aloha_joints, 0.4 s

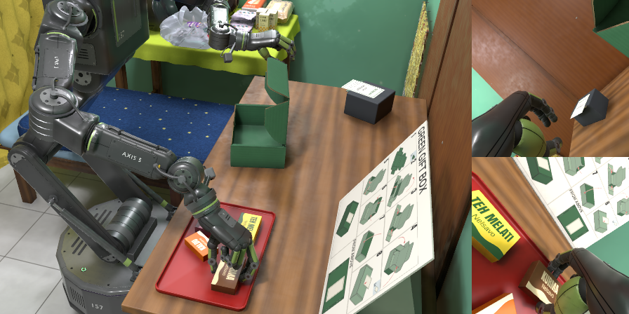R joints 62 65 -77 68 58 -39 11, 562 -555 823, 0 -32 -95, 100 1 0, 45, tips 15 16 124, 24 76 125, 7 76 125, -10 40 61, -21 39 55. L joints 51 54 -79 127 -23 -85 82, 516 236 949, 66 29 -69, -72 -2 -70, 24, tips 15 -27 124, 24 -66 125, 6 -67 125, -10 -41 66, -21 -39 60. Torso joints 407. Base. Camera 762 -1261 1615, -21 79 -57, 96 27 2
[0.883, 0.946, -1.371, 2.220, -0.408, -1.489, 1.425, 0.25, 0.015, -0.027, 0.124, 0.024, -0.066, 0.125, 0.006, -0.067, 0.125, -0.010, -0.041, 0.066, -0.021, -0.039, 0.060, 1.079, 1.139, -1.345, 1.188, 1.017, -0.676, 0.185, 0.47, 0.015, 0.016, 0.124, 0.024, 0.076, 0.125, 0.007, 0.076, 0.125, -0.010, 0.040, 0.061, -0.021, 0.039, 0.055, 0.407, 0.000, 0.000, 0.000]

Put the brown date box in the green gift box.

[0.883, 0.947, -1.371, 2.222, -0.409, -1.489, 1.425, 0.25, 0.015, -0.028, 0.124, 0.024, -0.066, 0.126, 0.006, -0.066, 0.126, -0.010, -0.041, 0.066, -0.021, -0.039, 0.060, 1.106, 1.172, -1.330, 1.257, 1.009, -0.734, 0.200, 0.31, 0.016, 0.029, 0.122, 0.023, 0.069, 0.125, 0.006, 0.069, 0.124, -0.009, 0.041, 0.058, -0.021, 0.041, 0.052, 0.407, 0.000, 0.000, 0.000]
